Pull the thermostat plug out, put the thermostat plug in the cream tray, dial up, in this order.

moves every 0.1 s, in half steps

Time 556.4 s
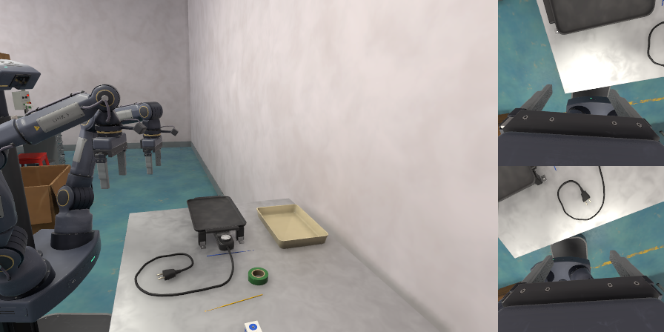C515 R405570449500600500504500400110e339543422 L405587534500600500504500400110e333543563

R497498500 L497498500
R497496500 L497496500
R497490500e500490500 L499490499e500490500
R497480500e500480500 L499480499e500480500
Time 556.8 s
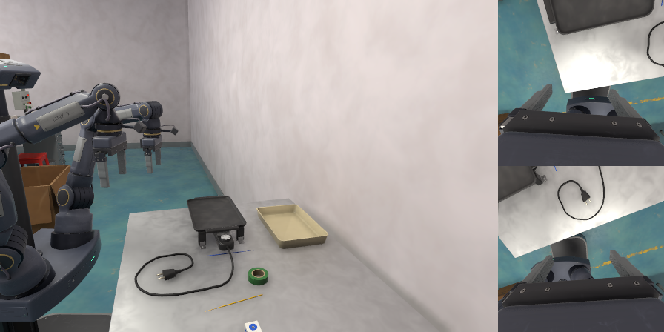C515 R405568449500600500504500400110e339543422 L405585534500600500504500400110e334543563

R497468500e500468500 L497468500e500468500
R499462499e501462501 L499462501e500462500
R500452500e504458502 L499452501e501458499
R499446501e506458503 L497446500e504458499
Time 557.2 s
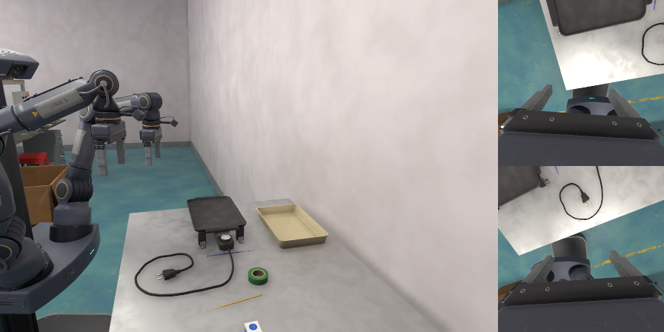C515 R405559448500600500504500400110e339535422 L405576534500600500504500400110e334535563

R497446500e504458502 L497446500e503458500
R497454500e501458501 L497454500e501458499
R497458500e500458500 L499458499e501458499
R499458501e500458500 L499456499e501458499
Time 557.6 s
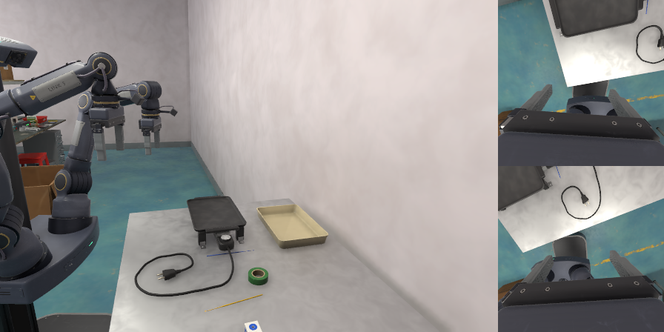C515 R405549449500600500504500400110e340526422 L405566534500600500504500400110e334526563

R499460499e500458500 L499460501e500458500
R499458499e500458500 L499458501e500458500
R497458500e500458500 L497458500e500458500
R497456500e501458501 L497456500e500458500
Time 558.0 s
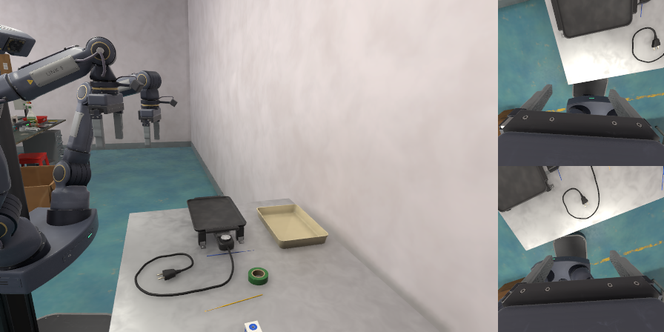C515 R405541448500600500504500400110e340517422 L405558534500600500504500400110e334517563

R497458500e500460500 L497458500e500460500
R499456501e503458500 L497454500e501458499
R497458500e500458500 L497458500e500458500
R497458500e500458500 L497458500e501458501
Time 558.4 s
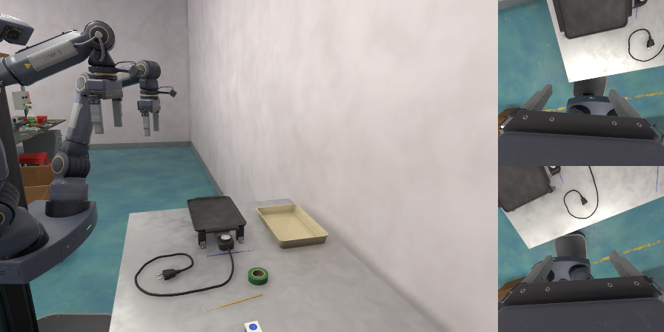C515 R405532448500600500504500400110e340508422 L405549534500600500504500400110e334508563

R497456500e500458500 L497458500e501458501
R497456500e501458501 L497456500e501458499
R497458500e500458500 L499458501e501458499
R497458500e500458500 L497456500e501458499
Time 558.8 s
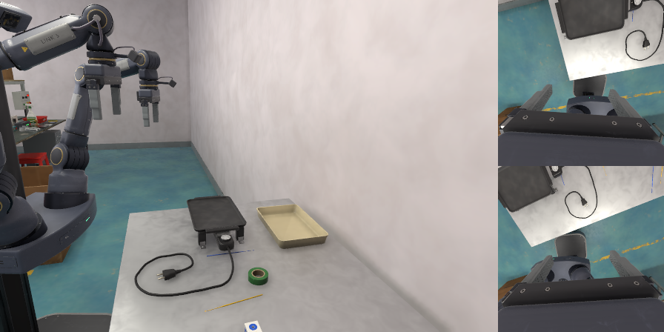C515 R405523448500600500504500400110e340499422 L405540534500600500504500400110e334499563

R497456500e501458501 L499458499e501458499
R497458500e503460500 L499458499e501460499
R499458501e501458499 L497460500e501458501
R497460500e500456500 L497460500e499456501
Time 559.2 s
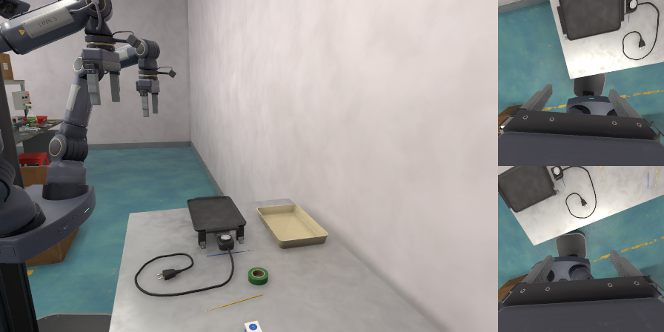C515 R405514449500600500504500400110e340490422 L405531534500600500504500400110e334490563

R497466500e496458498 L497464500e499458501
R497472500e497464497 L497472500e499464501
R497482500e499476499 L499482501e500476500
hold
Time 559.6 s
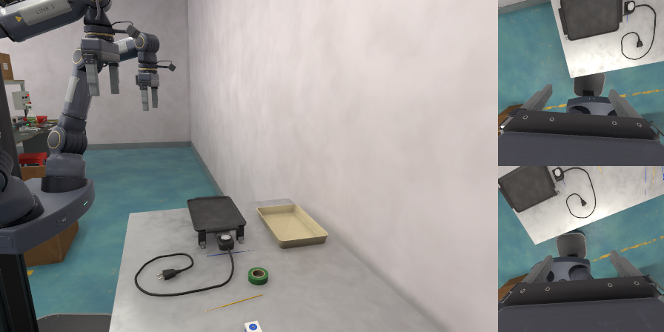C515 R405509449500600500504500400110e339483422 L405526534500600500504500400110e333483563

hold
L497498500
hold
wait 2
B504496499
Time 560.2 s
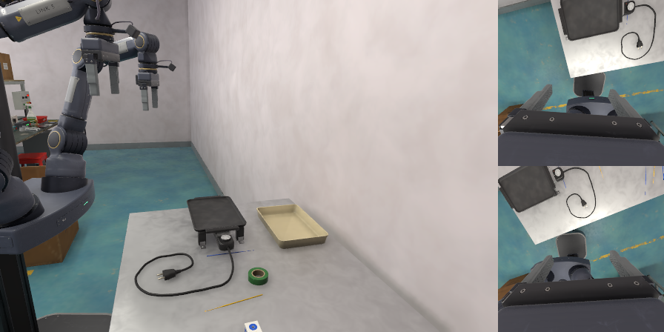C515 R405509449500600500504500400110e339483422 L405526534500600500504500400110e333483563

B511490498
B520484497
R504500493 B527478495
B533471494
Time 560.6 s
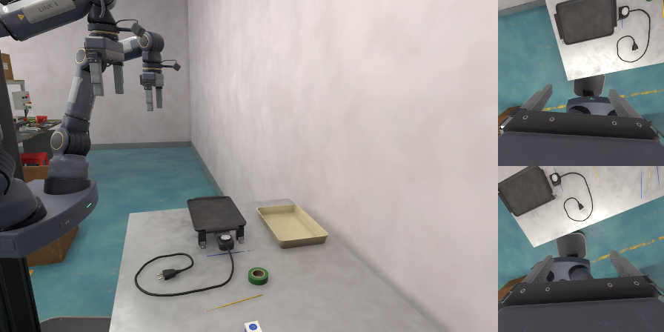C515 R412509442500600500503500400110e346483415 L413526528500600500503500400110e342483557

B538466493
B544463492
B549459491
B550457491
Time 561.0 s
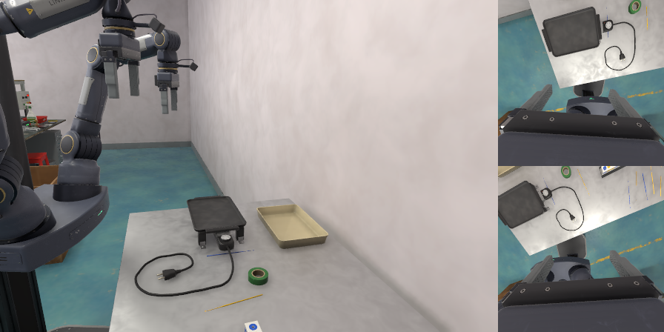C515 R427509427500600500501500400110e363483400 L429526512500600500501500400110e362483541

B553454491
B553454490
B553454490
B552455491
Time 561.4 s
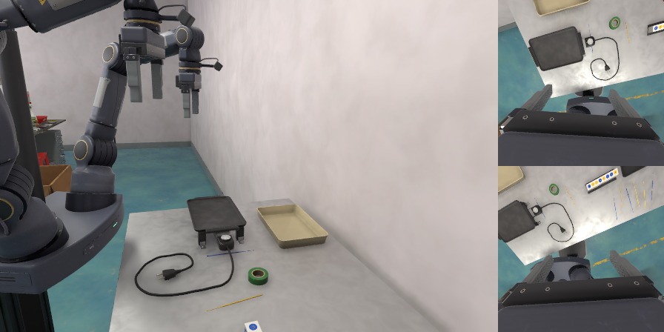C515 R451509402500600500498500400110e383483379 L456526488500600500498500400110e386483521

B549458492
B545461492
B540466492
B534471493
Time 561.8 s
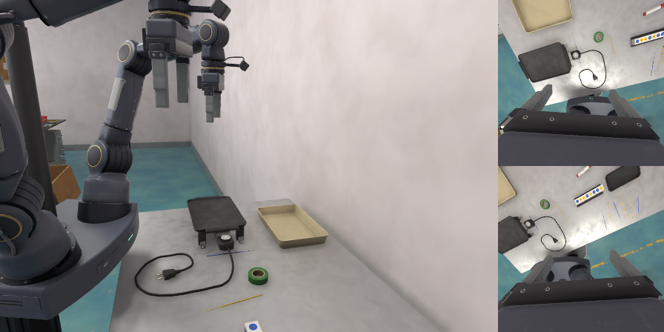C515 R469509382500600500496500400110e400483361 L476526468500600500496500400110e407483503

B527477495
R494498505 B520483497
B512490498
hold
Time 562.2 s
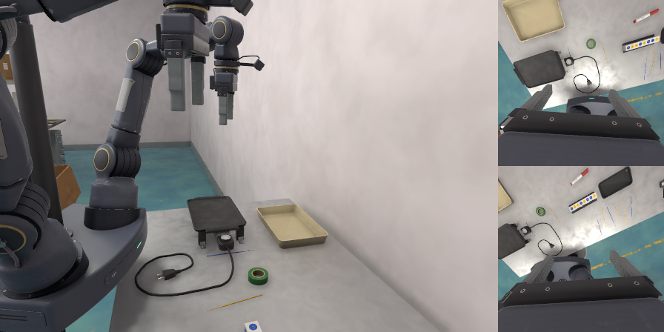C515 R477509373500600500494500400110e408483353 L485526458500600500494500400110e416483495

hold
L496502504500502500472 B500500500
L500522506501508501500
L500546508503514503500
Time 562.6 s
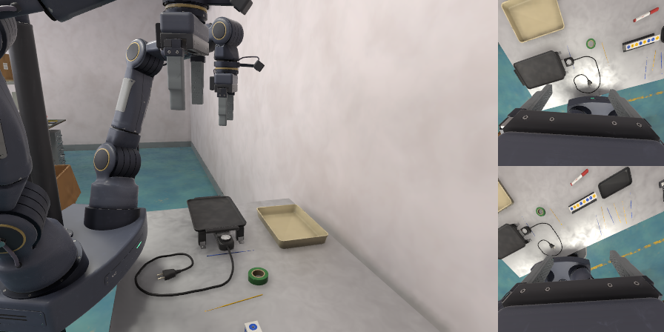C515 R476509373500600500494500400110e408483353 L484528459500600500492500400108e416483494

L497570517504524504500
L494588522504532504500
L492600524504536507500
L493602525504534507500
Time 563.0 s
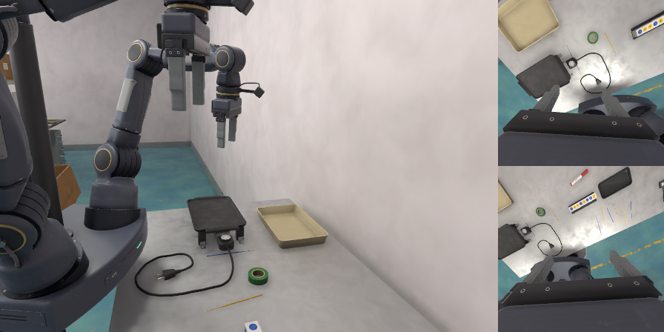C515 R477509373500600500494500400110e408483353 L484546463496600504471502404082e416483496

L496604525505536506500
L495602524505536506500
L494600522505536506500
L493602525505536506500
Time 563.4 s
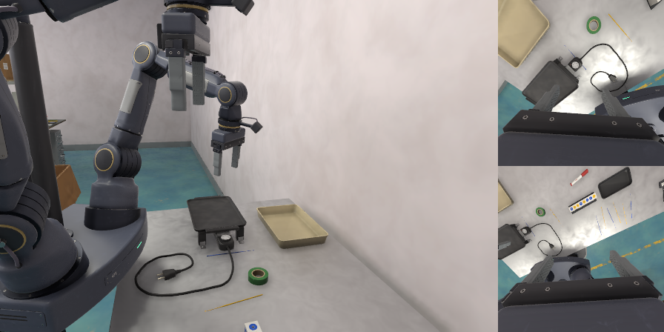C515 R477509373500600500494500400110e408483353 L483568468492599509447504415082e421485496

L495602527505536506500
L495600524505534506500
L495602524504536507500
L496602525504536507500
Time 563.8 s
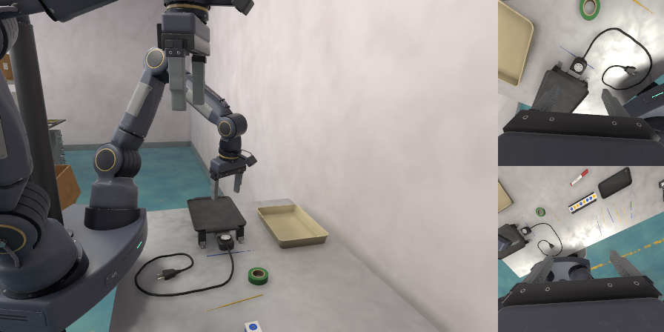C515 R477509373500600500494500400110e408483353 L483590474490598515426503433082e431488495

L496600525504534504500
L496600523504534504500
L496598523505534506500
L495596521505534506500
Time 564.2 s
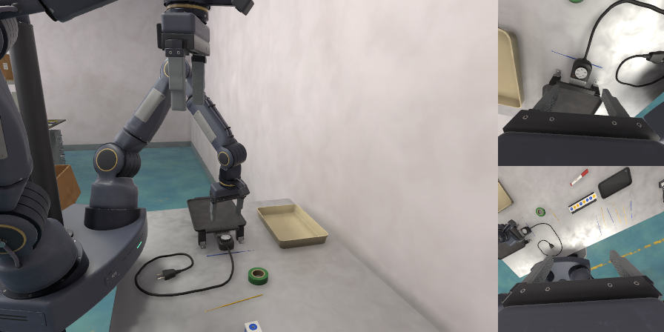C515 R477509373500600500494500400110e408483353 L482609478490597520413502451082e444496493

L497578517504528504500
L497558511503522503500
L498530507
hold
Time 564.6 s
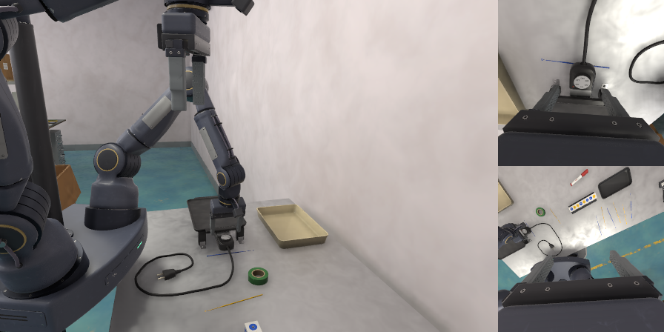C515 R477509373500600500494500400110e408483353 L482625481491596525405499468082e453502491

hold
hold
L499498499
hold
L499496499
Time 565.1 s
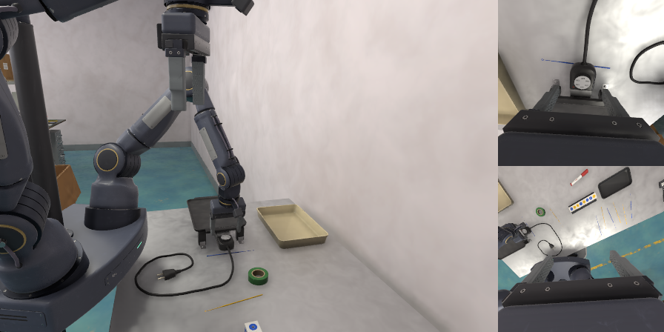C515 R477509373500600500494500400110e408483353 L482625481491597525405500468082e453502491

hold
L497498500
hold
hold
L497514500
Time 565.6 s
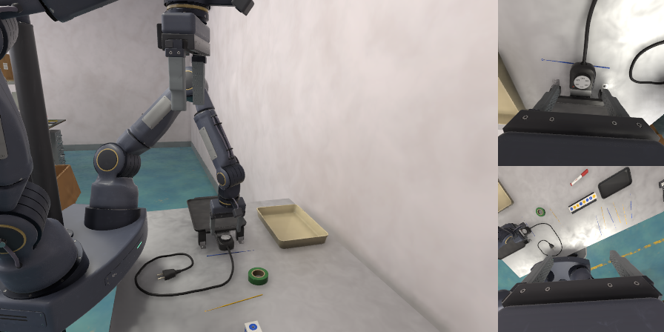C515 R477509373500600500494500400110e408483353 L482625481491597525405500468082e453502491

L497530500
L497542500
L497542500500502500460
L497538500500502500460
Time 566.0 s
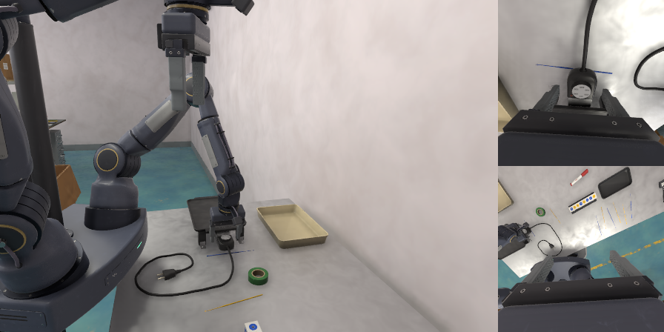C515 R477509373500600500494500400110e408483353 L482633481491596525405499469082e458507488

L497530500499500499460
L497516500499500499460
L499504499500500500460
L499500499501500499490
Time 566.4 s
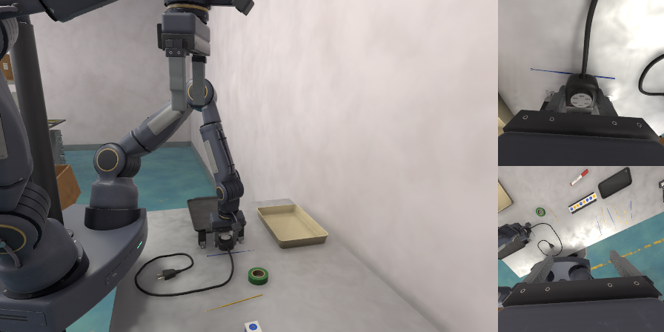C515 R477509373500600500494500400110e408483353 L482637481491597525405500469055e461509487

L499498499500500500490
L499498499500500500490
hold
hold
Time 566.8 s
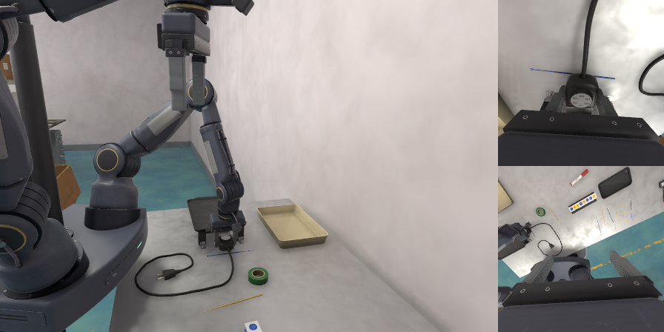C515 R477509373500600500494500400110e408483353 L482637481491596525405500469055e461509487

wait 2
L502498490
L505498479
L510498466
L514498454
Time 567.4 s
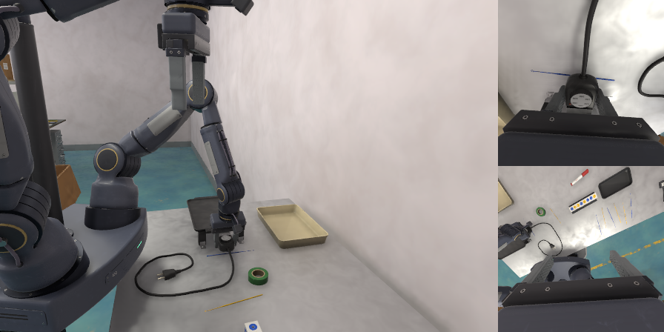C515 R477509374500600500495500400110e408483353 L482637480491596526405500468055e461510486

L515498448
L516498447
L518498443
L519498436
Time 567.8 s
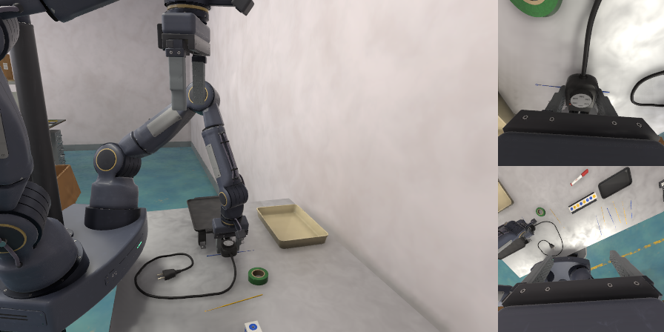C515 R477509373500600500494500400110e408483353 L486637470491596526405500468055e463512481

L521498434
L518496443
L514480451499500499500
L510464464
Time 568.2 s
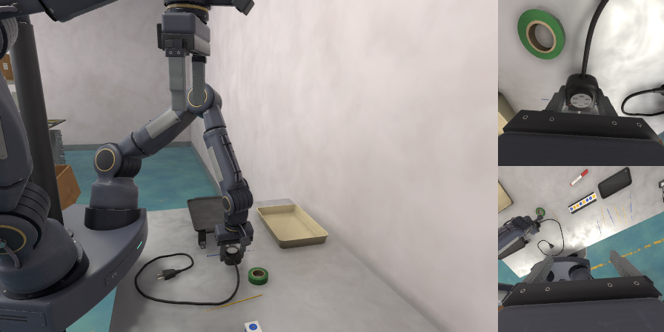C515 R477509373500600500494500400110e408483353 L489635458492597525405500469055e465513475

L505452479
L500452492
L499468499
hold
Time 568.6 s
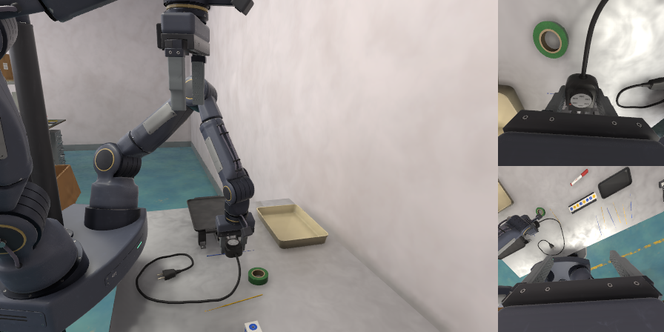C515 R477509373500600500494500400110e408483353 L490627456492597525405500469055e461508476

L499498501
hold
hold
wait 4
L511482520500504500500
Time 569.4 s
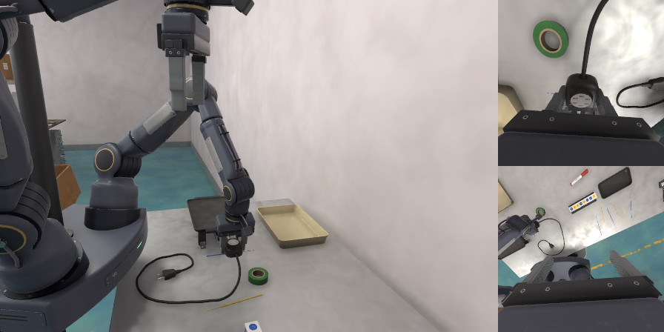C515 R477509373500600500494500400110e408483353 L490627456492597525405500469055e461508476

L525466542500508500500
L542458565500514500500
L552460580500518500500
L559468590500518500500
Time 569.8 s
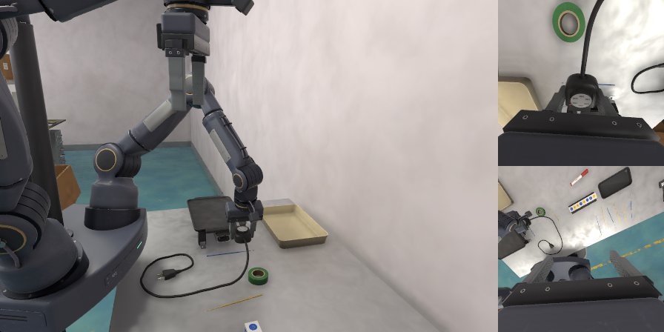C515 R477509373500600500494500400110e408483353 L498620469494597525402500478055e458506485

L562480593500518500500
L565490596500518500500
L563496594501518499500
L563498594501518499500
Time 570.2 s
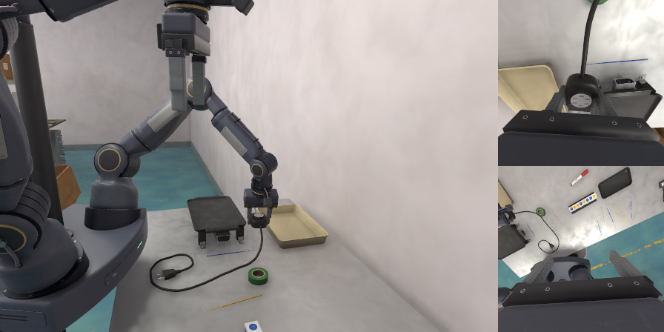C515 R477509373500600500494500400110e408483353 L512617488497597526400499491055e458509495

L563498594500518497500
L565498596499518499500
L565502593500518500500
L563510591501518499500
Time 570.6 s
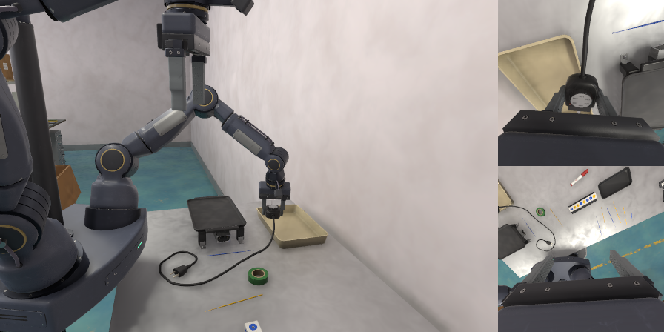C515 R477509373500600500494500400110e408483353 L526618508500597526400499504055e461517503

L562522590501520499500
L558532585500520497500
L554538578500518497500
L542538562501514499500
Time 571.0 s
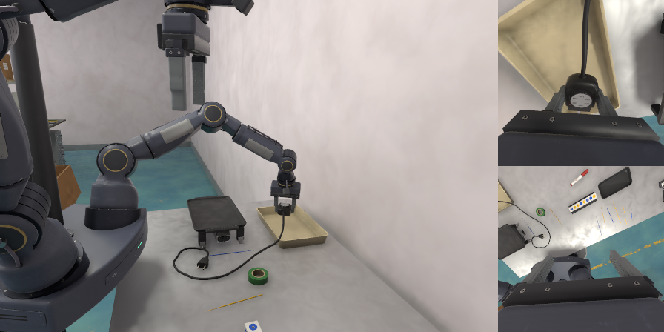C515 R477509373500600500494500400110e408483353 L539624527504597525402500518055e467531509

L527530538501510499500
L512516519
L504502504
hold
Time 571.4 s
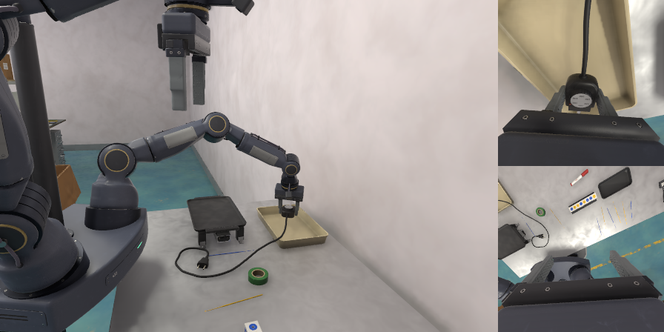C515 R477509374500600500494500400110e408483353 L543629532506597525403500522055e469538511

hold
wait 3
L499496496
hold
hold
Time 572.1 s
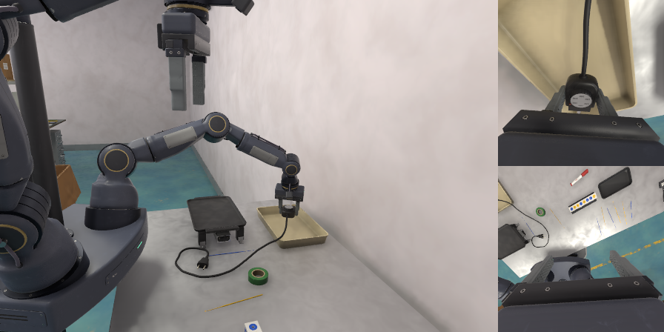C515 R477509373500600500494500400110e408483353 L543629532506597526403500522055e469538510

hold
L497514500
L497532500
L497542500
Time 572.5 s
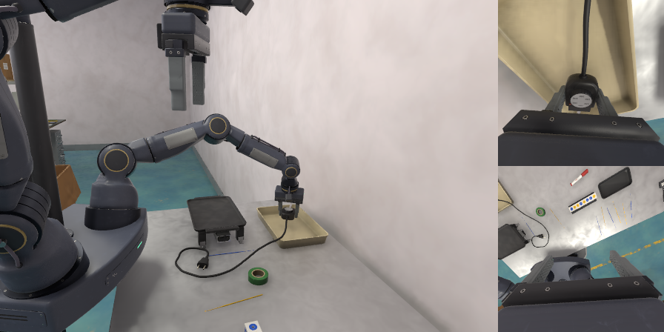C515 R477509373500600500494500400110e408483353 L543632532506597525403500522055e469540510

L499542501
L497534500
L497524500
L500512500
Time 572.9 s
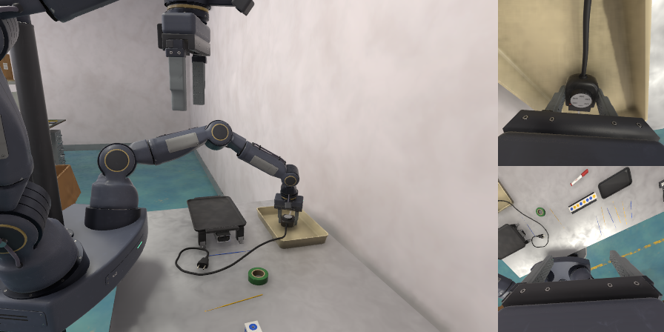C515 R477509373500600500494500400110e408483353 L543640532506597525403500522055e471545510

L499510499
hold
hold
L497500500500500500521
hold
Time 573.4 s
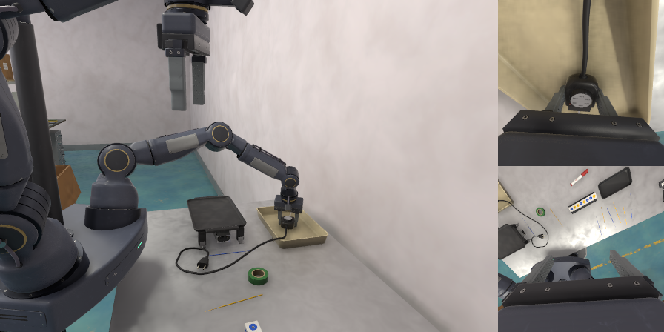C515 R477509373500600500494500400110e408483353 L543641532506597525403500522055e471547510

hold
hold
L499498499
hold
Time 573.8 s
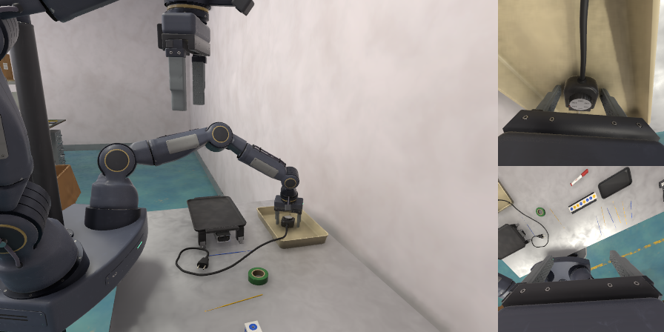C515 R477509373500600500494500400110e408483353 L543642532506597525402500522076e471547510

L499494499
L499474499
L497450500
L493422498e483452508
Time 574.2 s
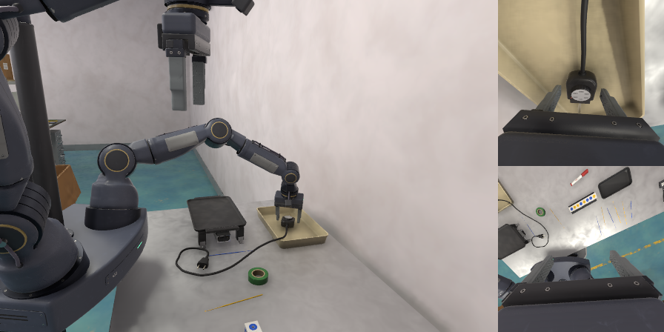C515 R477509373500600500494500400110e408483353 L543635532506597526403500522076e470543510

L486406494
L468400489
L451410480
L448428480
